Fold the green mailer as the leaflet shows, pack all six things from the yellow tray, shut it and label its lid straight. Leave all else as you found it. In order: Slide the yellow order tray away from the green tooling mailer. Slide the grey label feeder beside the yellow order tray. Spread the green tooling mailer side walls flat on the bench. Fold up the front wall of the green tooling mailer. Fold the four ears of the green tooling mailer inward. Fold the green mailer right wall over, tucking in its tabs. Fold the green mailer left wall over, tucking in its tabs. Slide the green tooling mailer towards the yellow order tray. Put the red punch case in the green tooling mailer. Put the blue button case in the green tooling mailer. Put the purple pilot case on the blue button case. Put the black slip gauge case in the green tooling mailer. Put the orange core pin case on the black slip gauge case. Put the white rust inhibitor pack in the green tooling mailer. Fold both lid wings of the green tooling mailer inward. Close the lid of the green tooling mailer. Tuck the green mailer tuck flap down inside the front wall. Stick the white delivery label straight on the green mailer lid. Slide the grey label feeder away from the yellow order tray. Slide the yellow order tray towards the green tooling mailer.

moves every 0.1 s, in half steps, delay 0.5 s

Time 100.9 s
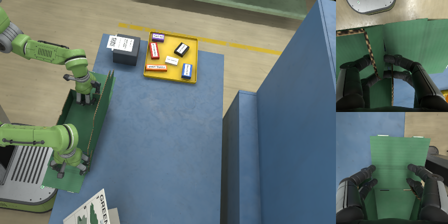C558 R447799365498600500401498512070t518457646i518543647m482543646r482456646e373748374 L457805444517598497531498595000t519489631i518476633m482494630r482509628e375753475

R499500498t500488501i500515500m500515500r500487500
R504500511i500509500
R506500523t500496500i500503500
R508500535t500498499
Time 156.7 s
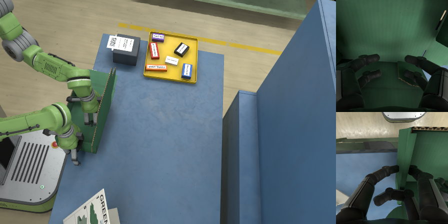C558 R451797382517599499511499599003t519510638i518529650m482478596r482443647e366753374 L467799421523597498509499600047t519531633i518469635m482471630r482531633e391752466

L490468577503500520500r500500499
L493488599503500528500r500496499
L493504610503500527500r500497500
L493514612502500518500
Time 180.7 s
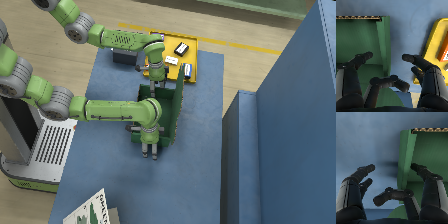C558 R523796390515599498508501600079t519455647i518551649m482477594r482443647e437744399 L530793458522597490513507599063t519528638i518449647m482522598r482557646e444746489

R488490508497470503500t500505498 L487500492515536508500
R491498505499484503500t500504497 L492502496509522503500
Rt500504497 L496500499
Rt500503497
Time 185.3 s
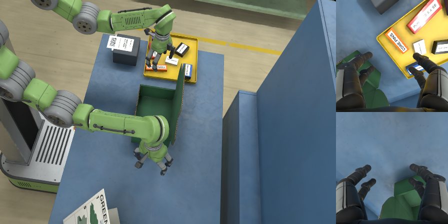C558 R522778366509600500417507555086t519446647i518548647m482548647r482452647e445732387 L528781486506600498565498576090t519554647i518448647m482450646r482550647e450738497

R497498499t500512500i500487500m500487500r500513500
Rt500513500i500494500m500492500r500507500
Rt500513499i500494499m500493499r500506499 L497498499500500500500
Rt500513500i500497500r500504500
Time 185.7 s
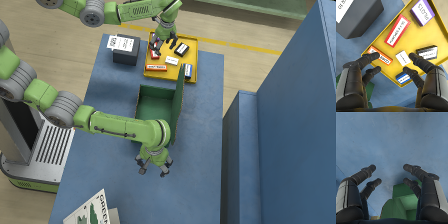C558 R523777361508600499410508543057t519458647i518531647m482533647r482467647e446731386 L531783507500600499577500564062t519544647i518466646m482467646r482534646e455735504

Rt500507498i500487496m500487496r500513496
Rt500516492i500473487m500472487r500528487
Rt500503499i500498499m500498499r500502499 L498498501
Rt500510497i500492496m500491495r500510495e504502499 Le506502500
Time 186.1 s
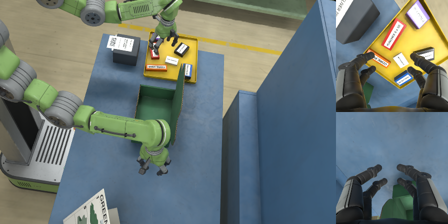C558 R523777361508600499410508543029t519472647i518518647m482519647r482481647e446731386 L531783509500600500578500563079t519548646i518453646m482453647r482547647e455735504

Rt500497503i500513505m500509503r500491503e506508498 L498496501e506506500
R498496501r500492503e506512498 Le506512500
Ri500510504e508516497 Le509516501
Re509516497 Le511516501
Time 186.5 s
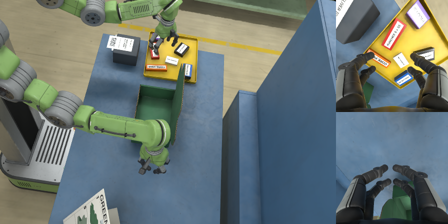C558 R523777361508600499410508543001t519487644i518504642m482506643r482494643e446731386 L531783509500600500578500563079t519548646i518453646m482453647r482547647e455735504

Re508514497 Le509512501
Re508508497 Le509508501
Re506506498 Le508506499
Re506504498 Le506504500
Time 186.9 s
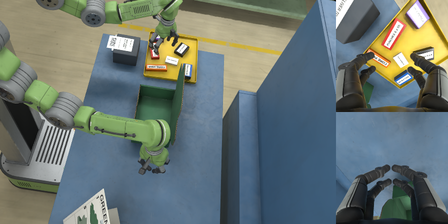C558 R523777361509600499410508544006t519488646i518510645m482511645r482489645e446733386 L531783509500600500578500563079t519548646i518453646m482453647r482547647e456736504

Re504502499 Le506502500
Re504500499 Le506502500
hold
Re504500499 Le504500501
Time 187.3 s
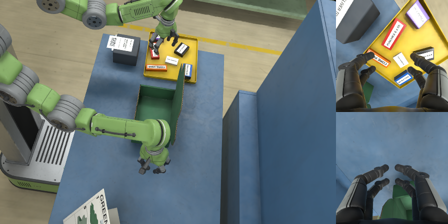C558 R523777361509600499410508544012t519486646i518514646m482515646r482486646e447736386 L531783509500600500578500563079t519548646i518453646m482453647r482547647e456740504

hold
hold
hold
hold
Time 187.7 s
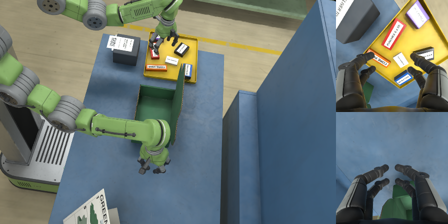C558 R523776361508600499410508543012t519486646i518514646m482515646r482486646e447737386 L531783509500600500578500563079t519548646i518453646m482453647r482547647e457741504

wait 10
L493500504500488500500t500503500i500496500m500496500r500504500
L486502509500474500500t500509500i500490500m500491500r500510500
L478506516500454500500t500509500i500490500m500490500r500510500
L474508522500438500500
L470510525500426500500
L467510528500420500500t500501500
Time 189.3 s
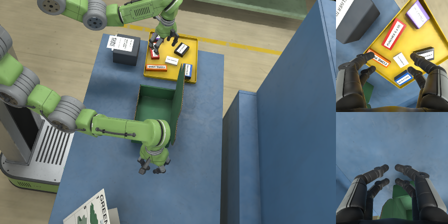C558 R523777361508600499410508543012t519486646i518514646m482515646r482486646e447737386 L531783509500600500577500564079t519548646i518453646m482452647r482547647e457741504

L467510526500422500500
L470510523501430502500
L479508518501448502500
L485504511500466500500
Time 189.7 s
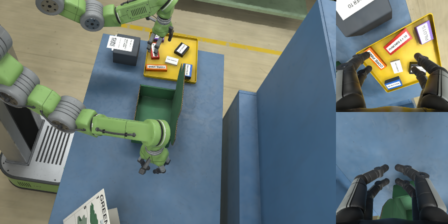C558 R523777361508600499410508543012t519486646i518514646m482515646r482486646e447737386 L527784513500600500548500588098t519557646i518443647m482443647r482557647e454744505

L491502505500482500500
hold
hold
hold
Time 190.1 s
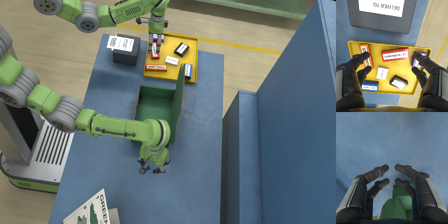C558 R523776361508600499410508543012t519486646i518514646m482515646r482486646e447737386 L521787518500600500496500600099t519558646i518443646m482442647r482557647e448748507

hold
hold
L496496499
hold
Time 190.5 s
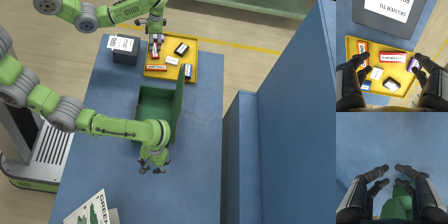C558 R523777361508600499410508543012t519486646i518514646m482515646r482486646e447737386 L519787519500600500484500599099t519558646i518443646m482442647r482557647e447749507

L498498501
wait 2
L515498501
L533498504
L539498504
L537498504
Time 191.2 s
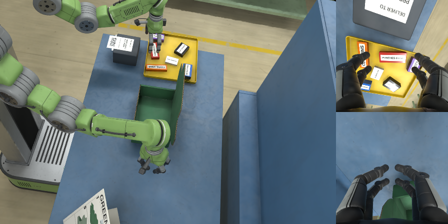C558 R523777361508600499410508543012t519486646i518514646m482515646r482486646e447737386 L519787519500600500485500599099t519558646i518443646m482442647r482557647e447749507

L522498503
hold
L496498501
hold
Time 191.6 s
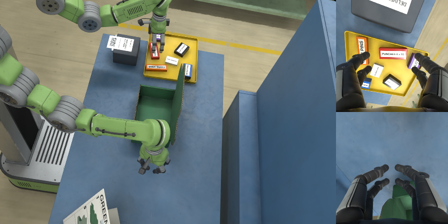C558 R523776361508600499410508543012t519486646i518514646m482515646r482486646e447737386 L524787520499600500485500599099t519558646i518443646m482442647r482557647e450748508

L496498499t500498500i500502500m500502500r500498500
L480498498t500494501i500508501m500508501r500493501
L466498499t500498500i500502500m500502500r500499500
L456498500t500494501i500509501m500508501r500492501
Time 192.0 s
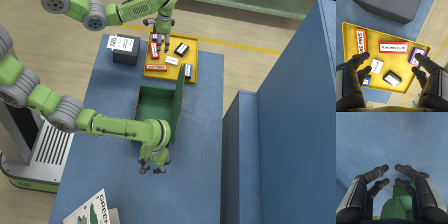C558 R523777361508600499410508543012t519486646i518514646m482515646r482486646e447737386 L528787520499600500485500599099t519558646i518443646m482442647r482557647e455746509

L458498500t500502500i500497500m500498500r500502500
L472500499
L489500499m500496499r500504499
hold
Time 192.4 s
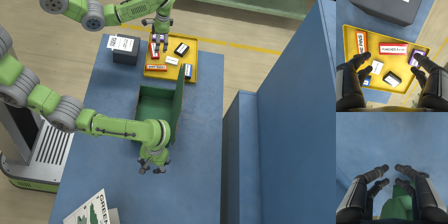C558 R523777361508600499410508543012t519486646i518514646m482515646r482486646e447737386 L526787520500600500485500599092t519554647i518447647m482446647r482554647e454747508

hold
hold
hold
L496516499t500503500i500497500m500496500r500504500
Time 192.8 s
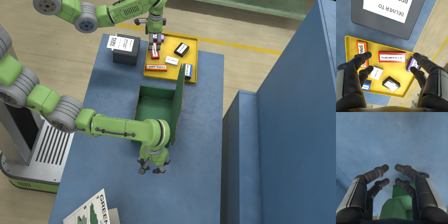C558 R523776361508600499410508543012t519486646i518514646m482515646r482486646e447737386 L519787519500600500485500599094t519555647i518445647m482446647r482554647e447749508

L497536499
L500552500r500503500
L500556500
L498552501
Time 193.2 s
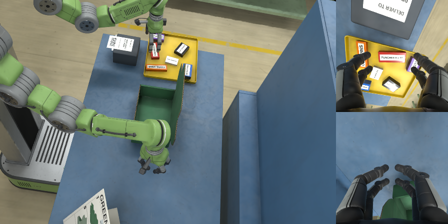C558 R523777361508600499410508543012t519486646i518514646m482515646r482486646e448737386 L519787520500600500485500599095t519556647i518444647m482445646r482555647e447749508

L498538501
L497526499
L496518499
hold
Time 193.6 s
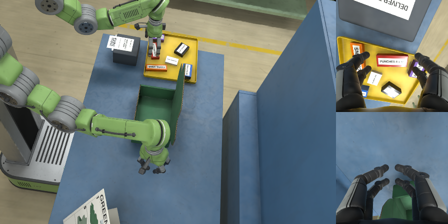C558 R523777361508600499410508543012t519486646i518514646m482515646r482486646e447737386 L519796519499600500485500599101t519558647i518442647m482441647r482559647e446752507

L498502501
hold
hold
Lm500510500r500490500
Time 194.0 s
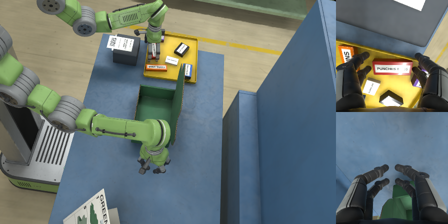C558 R523777361508600499410508543012t519486646i518514646m482515646r482486646e447737386 L520804519500600500485500599101t519558647i518442647m482441647r482559647e445754507

Lm500521501r500479501
Lm500518502r500481502
Lm500516502r500486500
Lm500517502r500479500
Lm500517501
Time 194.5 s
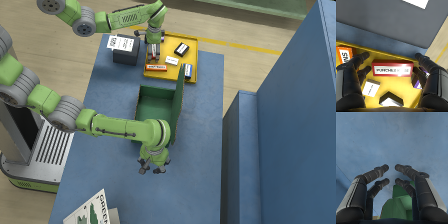C558 R523777361508600499410508543012t519486646i518514646m482515646r482486646e447737386 L520805519500600500485500599101t519558647i518442647m482441647r482559647e444755507

hold
hold
L498500501500500500500
hold
hold
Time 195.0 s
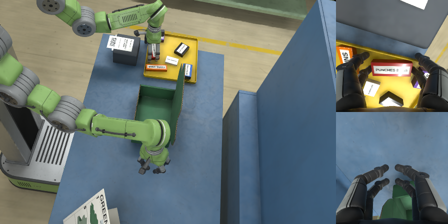C558 R523777361508600499410508543012t519486646i518514646m482515646r482486646e447737386 L520804519500600500485500599101t519559647i518442647m482447648r482552647e444755507

L497492499
L497480499
L499462496
L499446485500502500500
L500436462500504500500
L500432439500508500500
L503434415500510500500
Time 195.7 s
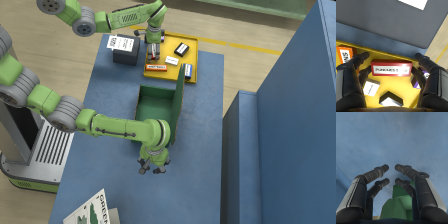C558 R523777361508600499410508543012t519486646i518514646m482515646r482486646e448737386 L519804519500600500485500599101t519559647i518442647m482446648r482552648e444755507

L506440399500512500500
L509456389501514502500
L512470384499514503500
L515482381498512501500
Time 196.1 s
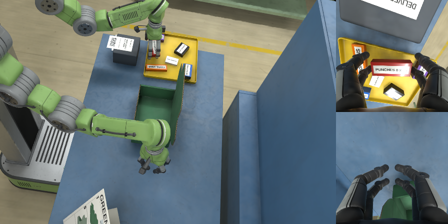C558 R523776361508600499410508543012t519486646i518514646m482515646r482486646e447737386 L520794516500600500486500599101t519559647i518442647m482446648r482552648e445752506

L514490379497512499500
L514492379497512499500
L515490381497512499500
L514492385499512498500
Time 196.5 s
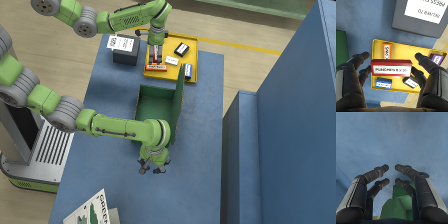C558 R523777361508600499410508543012t519486646i518514646m482515646r482486646e447737386 L521783496500600501495499600101t519559647i518442647m482446648r482552648e449747499

L512494391499508496500
L510498398
L508502406496502495500
L509504413496502495500
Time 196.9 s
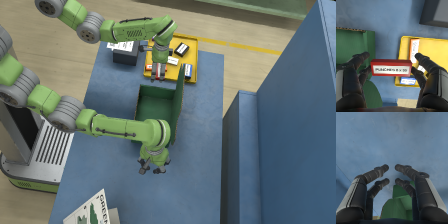C558 R523777361508600499410508543012t519486646i518514646m482515646r482486646e447737386 L525781470499600501503499600101t519559647i518442647m482446648r482552648e455744488

L507504420498500494500
L505502439498500494500
L503500459
L502498480497500497500
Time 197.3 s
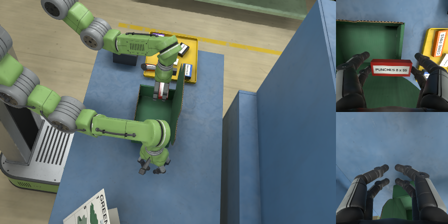C558 R523777361508600499410508543012t519486646i518514646m482515646r482486646e447737386 L529780449500600501509499600101t519559647i518442647m482446648r482552648e461739477

hold
hold
hold
hold
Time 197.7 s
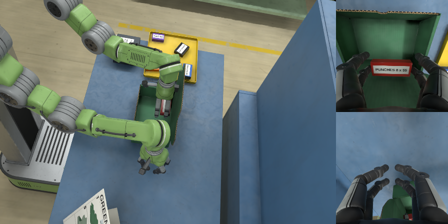C558 R523777361508600499410508543012t519486646i518514646m482515646r482486646e447737386 L531781429503600501510499599101t519559647i518442647m482446648r482552648e464734468

hold
L497498503
L497498505
hold
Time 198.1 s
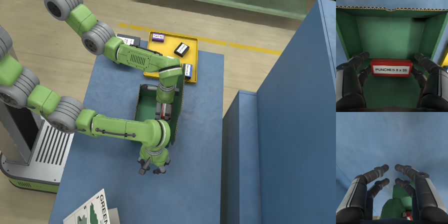C558 R523777361508600499410508543012t519486646i518514646m482515646r482486646e447737386 L532782426504600500510500599101t519559647i518442647m482446648r482552648e464733466

hold
hold
L497510503
L497526503
L499544503
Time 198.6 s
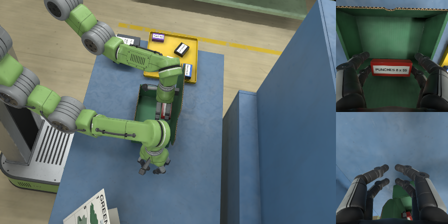C558 R523777361508600499410508543012t519486646i518514646m482515646r482486646e447737386 L532782427504600500510500599101t519559647i518442647m482446648r482552648e464733467

L499558503
L497564503
L497564503
L499554503
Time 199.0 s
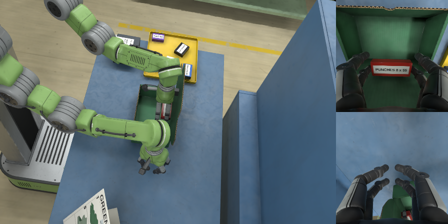C558 R523777361508600499410508543012t519486646i518514646m482515646r482486646e447737386 L532784427504600500510500599101t519559647i518442647m482446648r482552648e464733467

L497542503
L497524503
L497512503
hold
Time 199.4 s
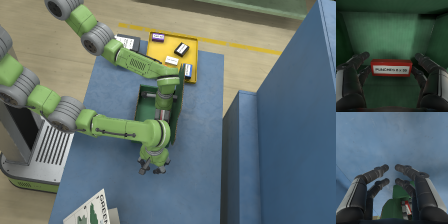C558 R523777361508600499410508543012t519486646i518514646m482515646r482486646e447737386 L532796427503600500510500599101t519559647i518442647m482446648r482552648e463735467

hold
hold
hold
Lm500509501r500490500
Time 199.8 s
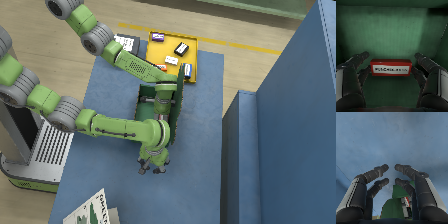C558 R523777361508600499410508543012t519486646i518514646m482515646r482486646e447737386 L532804427504600500510500599101t519559647i518442647m482446648r482552648e463735467

L497496503m500500501r500500501
L497494503t500501500i500499500m500499500r500501500
L498488501t500502500i500498500m500499500r500502500
L498472501t500503500i500497500m500499500r500502500
L497454503t500504500i500496500m500498500r500502500
L495434510i500498500r500503500
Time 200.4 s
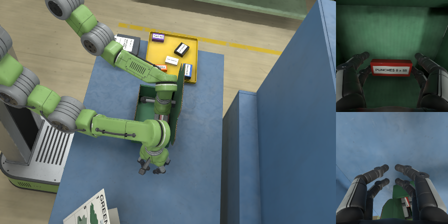C558 R523777361508600499410508543012t519486646i518514646m482515646r482486646e447737386 L532805427504600499510500599101t519559647i518441647m482445648r482552648e463735467

L492422520i500500499m500497499r500505499
L488422540500504500500t500499500i500501500m500497499r500506499
L483432563503510501500m500497499
L483452586503524501500i500499500m500498499
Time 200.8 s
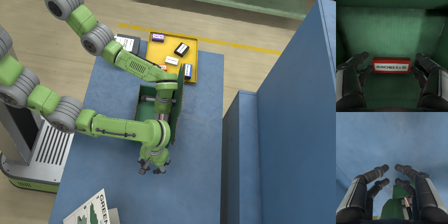C558 R523777361508600499410508543012t519486646i518514646m482515646r482486646e447737386 L532801427504600499510500599106t519561647i518439647m482443648r482555648e463735467

L485470604503538501500
L489488618504554501500
L495496624506566500500m500499500
L507502620506572500500
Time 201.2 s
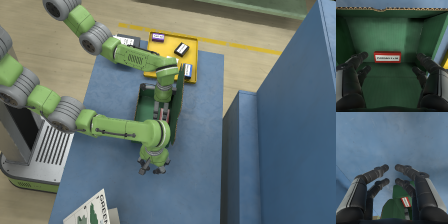C558 R523777361508600499410508543012t519486646i518514646m482515646r482486646e447737386 L530786432505600499512500599108t519563647i518439647m482440647r482560647e461738470

L521504611506574500500
L545508597506574500500
L569512580506572500500
L588516567506572498500
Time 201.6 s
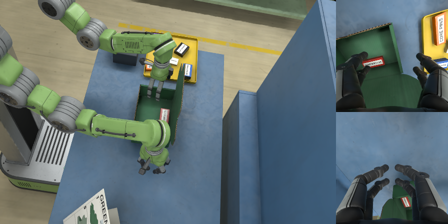C558 R523777361508600499410508543012t519486646i518514646m482515646r482486646e447737386 L527780454506600499543499590108t519562647i518438647m482439647r482561647e457743480

L598518560505570496500
L598516553503566497500
L590512548503562495500
L568508538503548495500
